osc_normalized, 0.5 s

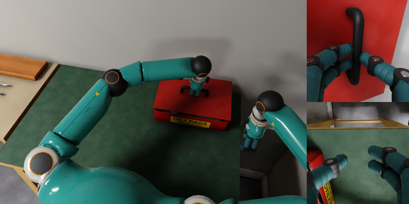R 440 -334 144, 9 1 -100, -99 -13 -10, 28, tips 0 -23 145, 12 22 146, -12 22 147. L 644 -103 138, 44 6 -90, 89 12 44, 7, tips 0 10 144, 12 -14 147, -12 -14 146. Base. Camera -141 -179 924, 62 21 -75, 33 -94 1

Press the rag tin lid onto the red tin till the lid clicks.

[0.000, 0.000, 0.000, 0.000, 0.000, 0.000, 0.55, 0.000, 0.000, 0.000, 0.000, 0.000, 0.000, 0.000, 0.000, 0.000, -0.001, 0.001, -0.032, 0.006, 0.061, 0.026, 1.00, 0.000, 0.000, 0.000, 0.000, 0.000, 0.000, 0.000, 0.000, 0.000, 0.000, 0.000, 0.000]
